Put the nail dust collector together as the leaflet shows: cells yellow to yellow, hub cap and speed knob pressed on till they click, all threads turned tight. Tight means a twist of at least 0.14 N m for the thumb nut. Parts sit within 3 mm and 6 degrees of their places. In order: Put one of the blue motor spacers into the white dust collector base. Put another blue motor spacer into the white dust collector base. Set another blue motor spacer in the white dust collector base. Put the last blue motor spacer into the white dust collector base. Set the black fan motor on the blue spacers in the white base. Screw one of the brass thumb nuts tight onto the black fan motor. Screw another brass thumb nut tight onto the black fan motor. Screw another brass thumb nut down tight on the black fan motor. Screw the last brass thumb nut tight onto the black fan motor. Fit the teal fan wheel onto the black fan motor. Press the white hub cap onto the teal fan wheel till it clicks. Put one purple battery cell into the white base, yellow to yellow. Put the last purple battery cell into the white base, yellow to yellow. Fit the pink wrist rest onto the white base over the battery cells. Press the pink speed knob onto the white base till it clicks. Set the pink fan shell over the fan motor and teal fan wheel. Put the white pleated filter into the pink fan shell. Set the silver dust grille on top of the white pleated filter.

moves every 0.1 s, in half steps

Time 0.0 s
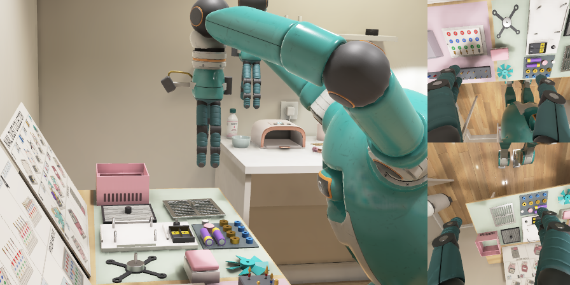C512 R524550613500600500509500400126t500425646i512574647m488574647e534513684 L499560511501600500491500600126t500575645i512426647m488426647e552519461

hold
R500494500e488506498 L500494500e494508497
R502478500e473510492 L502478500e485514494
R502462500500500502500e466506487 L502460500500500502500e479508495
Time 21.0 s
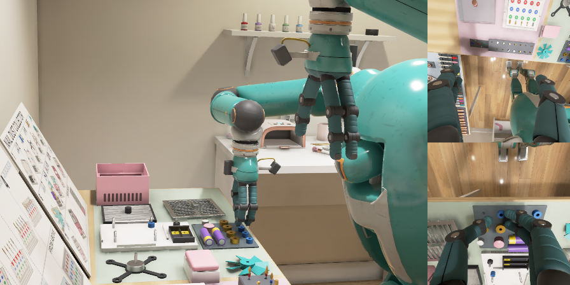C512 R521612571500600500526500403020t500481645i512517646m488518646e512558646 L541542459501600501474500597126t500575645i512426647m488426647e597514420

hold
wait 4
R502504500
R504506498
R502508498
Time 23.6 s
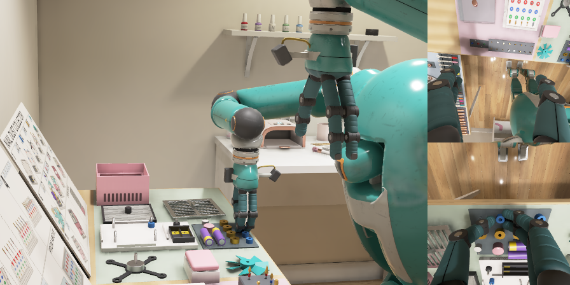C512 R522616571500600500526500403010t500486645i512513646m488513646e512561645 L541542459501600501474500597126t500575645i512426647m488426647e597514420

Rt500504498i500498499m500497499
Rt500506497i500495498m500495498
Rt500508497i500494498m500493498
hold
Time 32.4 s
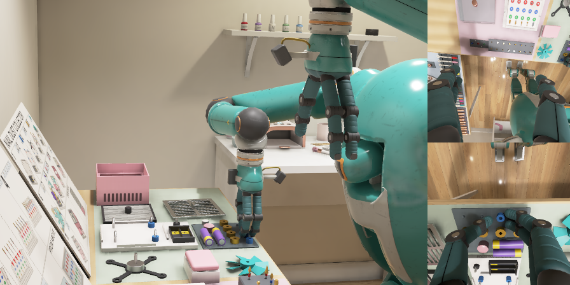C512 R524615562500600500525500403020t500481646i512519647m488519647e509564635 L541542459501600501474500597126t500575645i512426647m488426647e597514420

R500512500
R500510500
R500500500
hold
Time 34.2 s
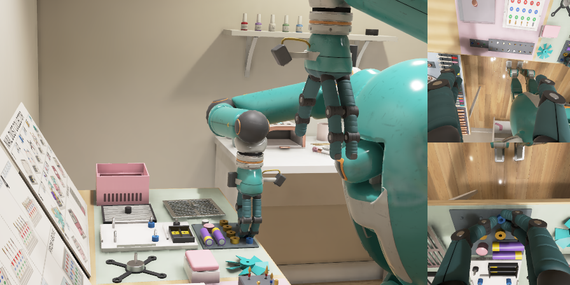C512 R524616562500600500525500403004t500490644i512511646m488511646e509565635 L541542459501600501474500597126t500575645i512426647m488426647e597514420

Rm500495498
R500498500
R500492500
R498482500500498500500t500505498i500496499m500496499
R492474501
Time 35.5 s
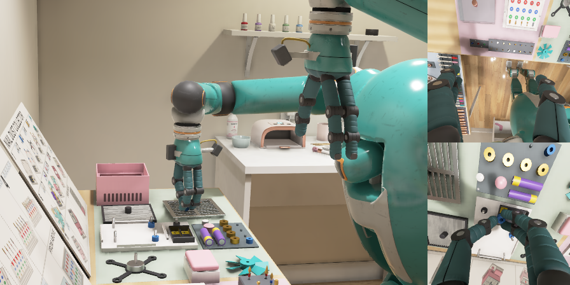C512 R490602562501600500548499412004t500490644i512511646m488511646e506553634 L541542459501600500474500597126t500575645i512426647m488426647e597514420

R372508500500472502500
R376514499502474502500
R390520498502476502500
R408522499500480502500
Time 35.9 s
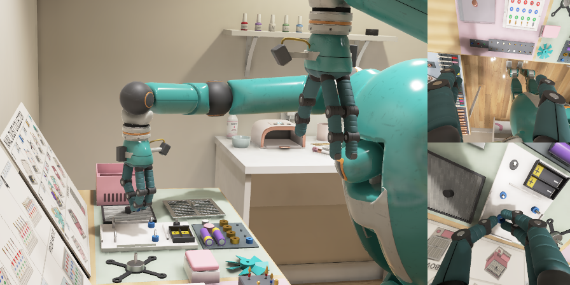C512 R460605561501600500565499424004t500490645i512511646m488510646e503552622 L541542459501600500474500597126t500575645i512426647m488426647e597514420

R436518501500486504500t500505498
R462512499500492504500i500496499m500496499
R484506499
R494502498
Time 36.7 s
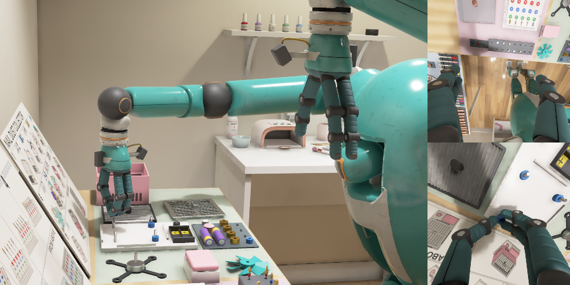C512 R450607561500600500570500429004t500490645i512512646m488511646e502552615 L541542459501600501474500597126t500575645i512426647m488426647e597514420

Rm500498499
Rt500502499i500498499
hold
Rt500502499m500498499
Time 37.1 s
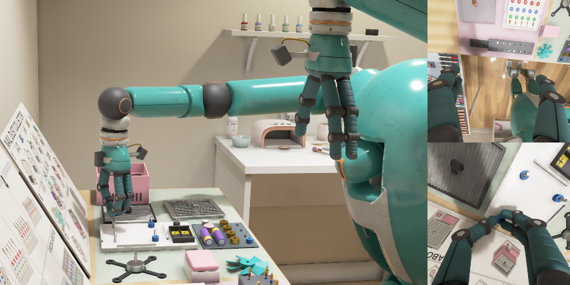C512 R450607561500600500570500429005t500489645i512512646m488511646e502552615 L541542459501600501474500597126t500575645i512426647m488426647e597514420

hold
Rt500503498
R498502498t500504498i500497499m500497499
R498504498
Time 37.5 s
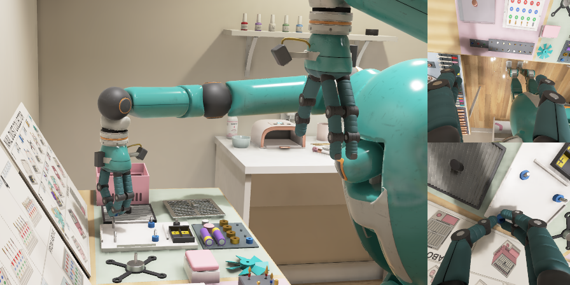C512 R450607561500600500570500429005t500489645i512512646m488511646e502552615 L541542459501600501474500597126t500575645i512426647m488426647e597514420

R498508498t500506498i500496498m500496498
R500510500i500495498m500495498
R500510500
R500510500
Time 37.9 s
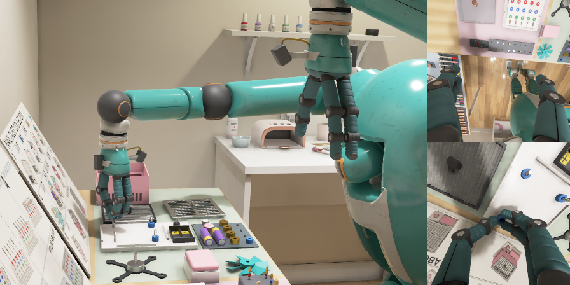C512 R449609561500600500570500429004t500490645i512511646m488510646e502553615 L541542459501600501474500597126t500575645i512426647m488426647e597514420

R500512500m500496499
R500512500
R500510500
R500510500t500505498i500496499
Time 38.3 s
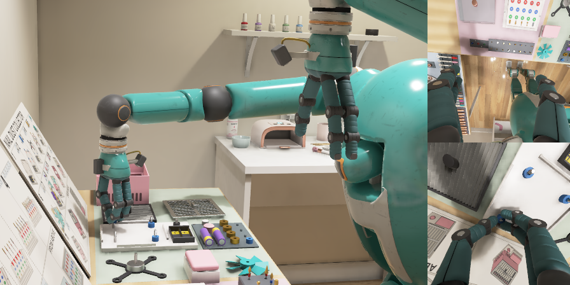C512 R449612561500600500570500429004t500490645i512511646m488510646e502554614 L541542459501600501474500597126t500575645i512426647m488426647e597514420

R500510500t500504498m500497499
R500510500
R500510500i500497499
R500510500t500504499
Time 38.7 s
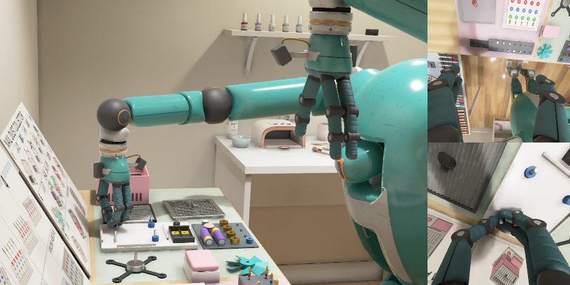C512 R449614561500600500570500429004t500490645i512511646m488510646e503555614 L541542459501600501474500597126t500575645i512426647m488426647e597514420

R500510500
R500510500
R500500500t500503499m500498499
Ri500498499
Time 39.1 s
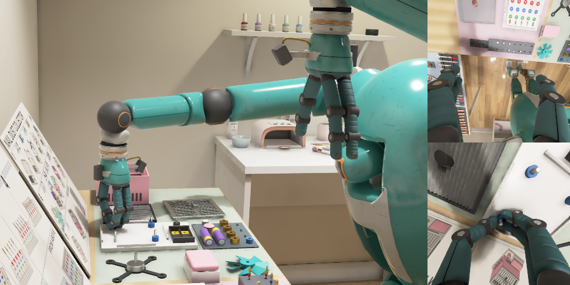C512 R450615561500600500570500429004t500490645i512511646m488510646e503556614 L541542459501600501474500597126t500575645i512426647m488426647e597514420

hold
hold
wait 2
Rt500502499i500498500m500498500
Rt500501500i500499500m500499500
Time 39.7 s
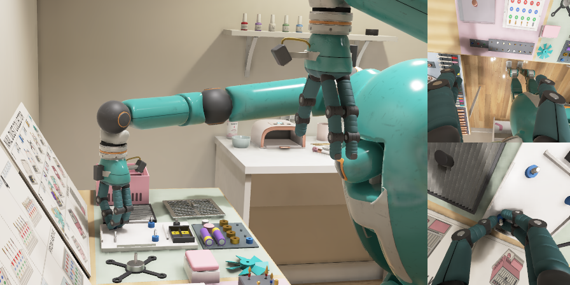C512 R449615561500600500570500429005t500489645i512512646m488511646e503556614 L541542459501600501474500597126t500575645i512426647m488426647e597514420

Rt500499500i500501500m500501500
Rt500498500i500502500m500502500
Rt500497500i500503500m500503500
Rt500496500i500504500m500504500
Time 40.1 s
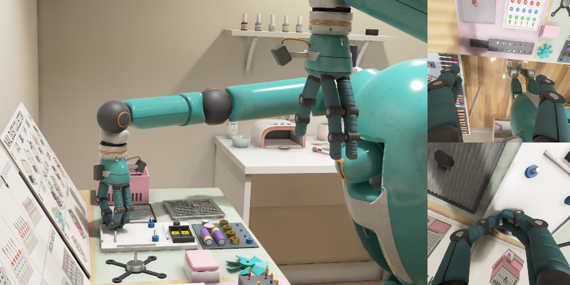C512 R449615561500600500570500429009t500487645i512514646m488513646e503556614 L541542459501600501474500597126t500575645i512426647m488426647e597514420

Rt500493500i500506500m500507500
hold
Rm500504500
Ri500502500
Ri500502500
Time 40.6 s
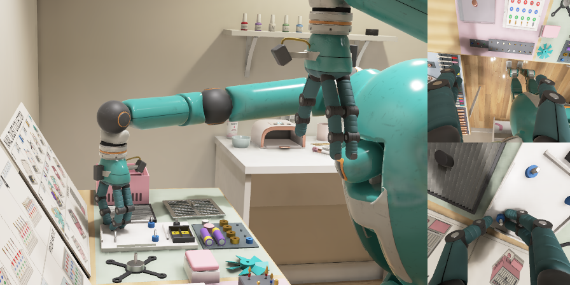C512 R449615561500600500570500429021t500481645i512519646m488518646e503556614 L541542459501600501474500597126t500575645i512426647m488426647e597514420

R500494500
R500484500
R502468500i500499500
R506456500i500498500
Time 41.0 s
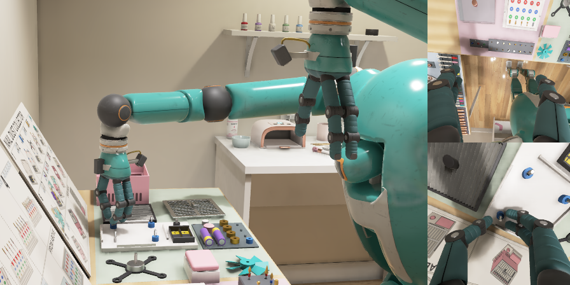C512 R450610561500600500570500429021t500481645i512520646m488518646e502554615 L541542459501600501474500597126t500575645i512426647m488426647e597514420

R524462498500504500500
R546476495500510500500
R574490492500516498500
R599498489500520498500
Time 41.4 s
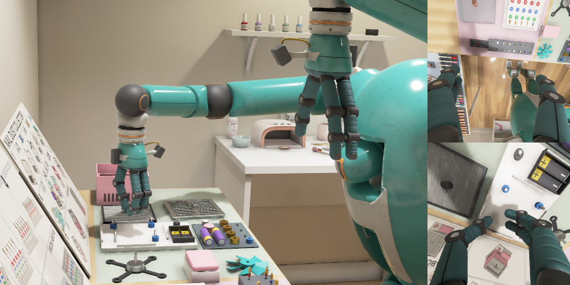C512 R459605560500600500565500424021t500481645i512518646m488518646e503553621 L541542459501600501474500597126t500575645i512426647m488426647e597514420

R619502487500522500500
R629502486500526500500e511514541
R633500486500528498500e508512529
R635502486500526498500e507516516
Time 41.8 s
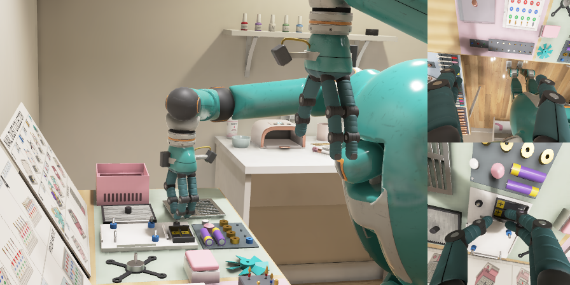C512 R486605558499600500550501414021t500481645i512518646m488518646e505557630 L541542459501600501474500597126t500575645i512426647m488426647e597514420

R633502484498526498500e504516504
R633504484498526498500e500498494
R621516487500524498500e497500484
R601526488500522498500
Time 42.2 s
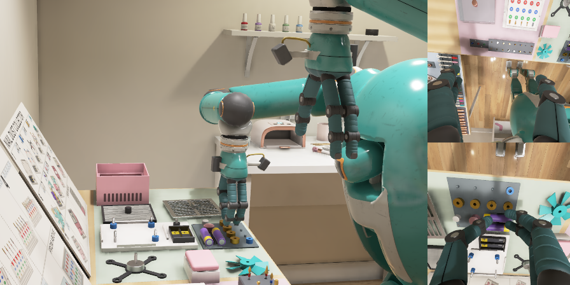C512 R517607555499600500532500405021t500481645i512518646m488518646e505558629 L541542459501600501474500597126t500575645i512426647m488426647e597514420

R575532490500516496500
R548526492500508498500
R524516496500504498500
hold
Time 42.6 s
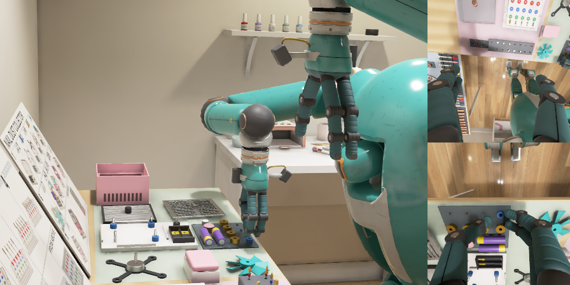C512 R526612554500600500526500403021t500481645i512518646m488518646e506563625 L541542459501600501474500597126t500575645i512426647m488426647e597514420

hold
R500500500500500500500
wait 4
R500504500
R500508500
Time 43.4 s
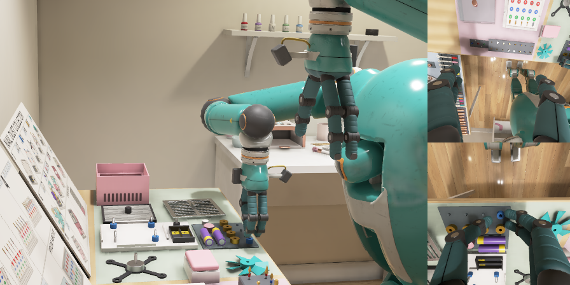C512 R526612554500600500525500403021t500481645i512518646m488518646e506563626 L541542459501600501474500597126t500575645i512426647m488426647e597514420

R500510500
R500510500
R500510500
R500510500
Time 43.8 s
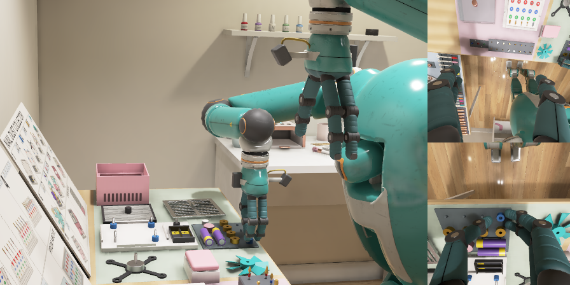C512 R526614554500600500525500403021t500481645i512518646m488518646e506564626 L541542459501600501474500597126t500575645i512426647m488426647e597514420

R500512500
R500512500
R500512500
R500510500
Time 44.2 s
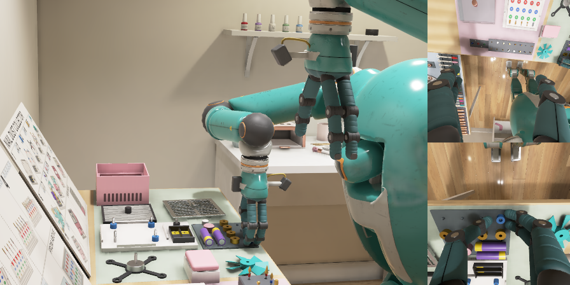C512 R526616553500600500525500403021t500481645i512518646m488518646e507565626 L541542459501600501474500597126t500575645i512426647m488426647e597514420

R500500500i500501500
Rt500503499i500499500m500498500
Rt500506498i500497499m500497499
hold
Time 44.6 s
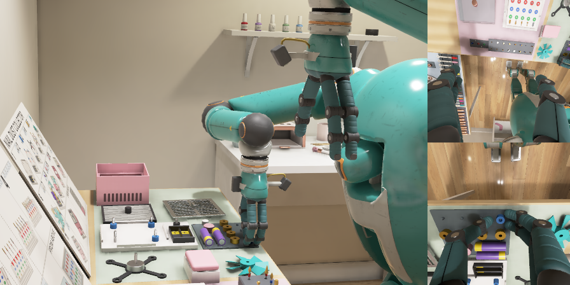C512 R526616553500600500525500403017t500483644i512517646m488517646e507565626 L541542459501600501474500597126t500575645i512426647m488426647e597514420

Ri500497499m500497499
Ri500498500
Rt500500502i500498501m500498501
R500502500t500500502
R500504500t500501502i500498501m500498501
Rt500503501i500497501m500497501
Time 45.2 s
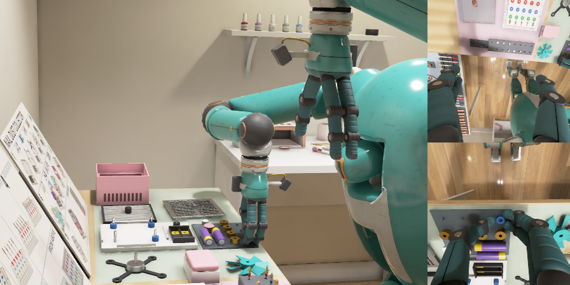C512 R526616553500600500525500403011t500486645i512514646m488514646e507565626 L541542459501600501474500597126t500575645i512426647m488426647e597514420

Rt500501500i500500501m500499500
Rt500505498i500497499m500497499
Rt500508497i500494498m500494498
Rt500509497i500494498m500493498
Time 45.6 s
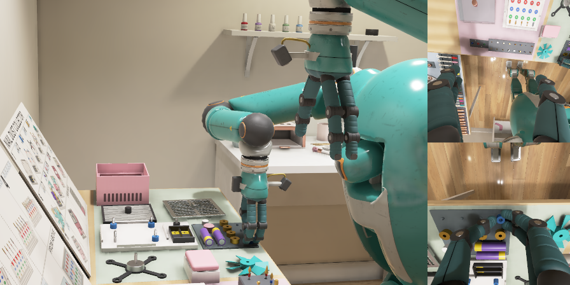C512 R526616553500600500525500403006t500489645i512511646m488512646e507566626 L541542459501600501474500597126t500575645i512426647m488426647e597514420

Rt500507497
hold
Ri500495498m500494498
R500500500
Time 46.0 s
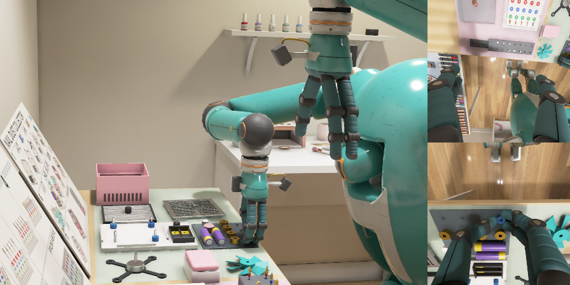C512 R526616553500600500525500403004t500490644i512510646m488511646e507566626 L541542459501600501474500597126t500575645i512426647m488426647e597514420

R498490500
R492476499t500505498i500496499m500495498
R476458496500498500500t500504499i500497499m500496499
R451452492500496500500
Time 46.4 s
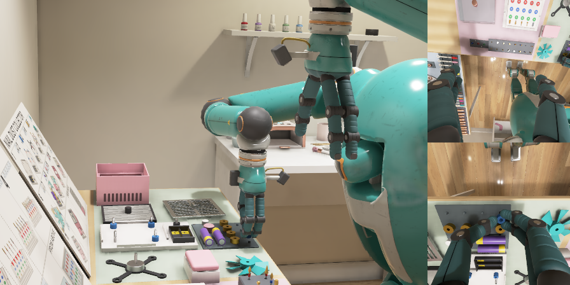C512 R523612553500600500526500403004t500489645i512511646m488511646e506562626 L541542459501600501474500597126t500575645i512426647m488426647e597514420

R425460488500496500500
R400476483500494500500
R382490481500492500500i500497499
R372496477500490500500
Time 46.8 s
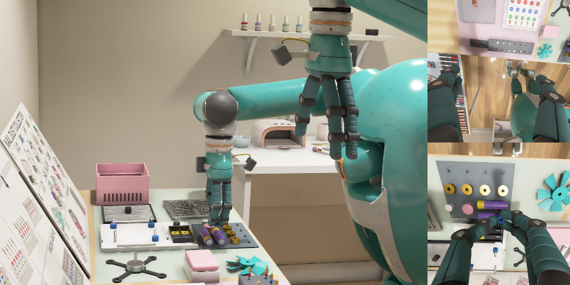C512 R506606550500600500530500404005t500489645i512511646m488511646e504557624 L541542459501600500474500597126t500575645i512426647m488426647e597514420

R368498478500490500500
R368500478500490502500
R368500478500490502500
R376500479500492502500
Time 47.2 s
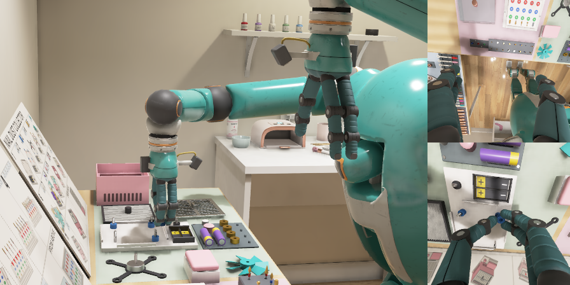C512 R475605545501600500537499407005t500489645i512511646m488511646e502554614 L541542459501600500474500597126t500575645i512426647m488426647e597514420

R392500482500492504500
R417504486500494504500
R443508490500496502500
R467510494
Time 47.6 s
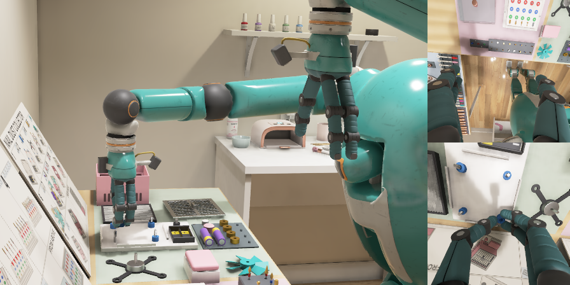C512 R457606542501600500541500409005t500489645i512511646m488511646e502551600 L541542459501600500474500597126t500575645i512426647m488426647e597514420

R486508497t500503499i500498500m500497499
hold
R500500500500500502500
Rt500502499
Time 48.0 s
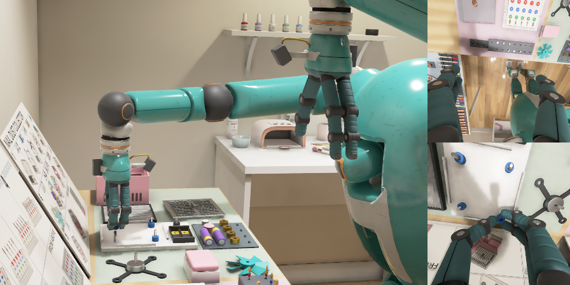C512 R454607541500600500542500409005t500489645i512511647m488511646e502551598 L541542459501600501474500597126t500575645i512426647m488426647e597514420

Ri500498499m500498499
hold
Rt500503499
hold
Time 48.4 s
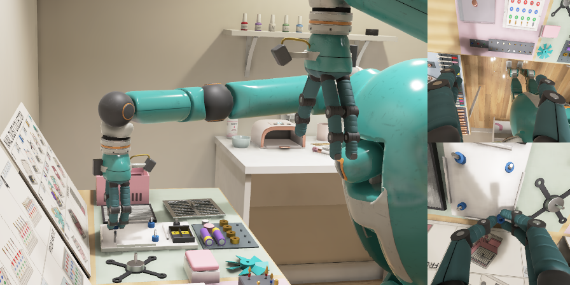C512 R454607541500600500542500409005t500489645i512511646m488511646e502551599 L541542459501600501474500597126t500575645i512426647m488426647e597514420

hold
R500500498m500497499
R500500496
R502502496
R502506498
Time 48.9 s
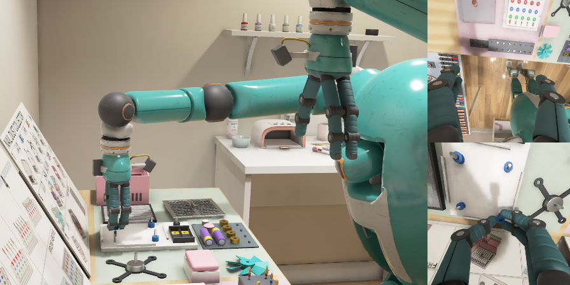C512 R454607541500600500542500409005t500489645i512511646m488511646e502551598 L541542459501600501474500597126t500575645i512426647m488426647e597514420

R500510500
R500510500
R500510500
R500510500
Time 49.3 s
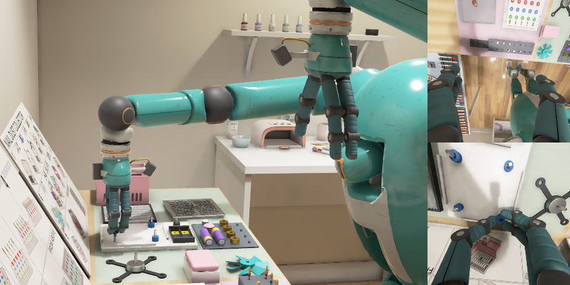C512 R454609540500600500542500409005t500489645i512511646m488511646e503552598 L541542459501600501474500597126t500575645i512426647m488426647e597514420

R500512500
R500512500
R500510500
R500510500
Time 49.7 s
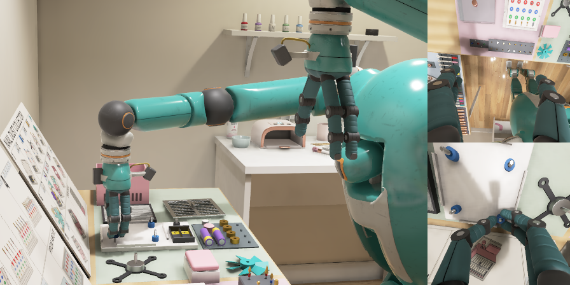C512 R454612541500600500541500409005t500489645i512511646m488511646e503553598 L541542459501600501474500597126t500575645i512426647m488426647e597514420

R500510500
R500510500
R500510500
R500510500
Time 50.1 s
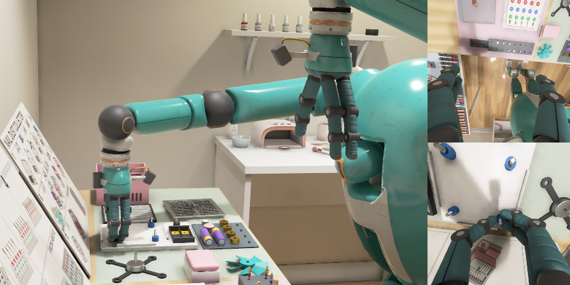C512 R454614541500600500541500409005t500489645i512511646m488511646e503554598 L541542459501600501474500597126t500575645i512426647m488426647e597514420

R500510500
R500512500
R500500500t500504499
hold
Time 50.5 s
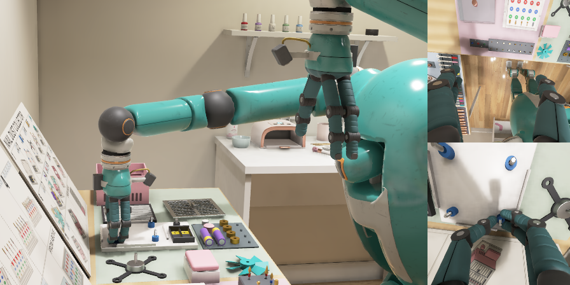C512 R454615541500600500542500409005t500489645i512511646m488511646e503555597 L541542459501600501474500597126t500575645i512426647m488426647e597514420

hold
Ri500498499
hold
hold
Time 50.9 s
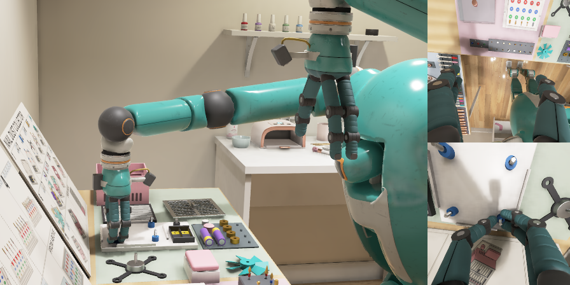C512 R454615541500600500541500409005t500489645i512511646m488511646e503555598 L541542459501600501474500597126t500575645i512426647m488426647e597514420

hold
Rt500501500i500499500m500499500
Rt500499500i500501500m500501500
Rt500498500i500502500m500502500
Rt500497500i500503500m500503500
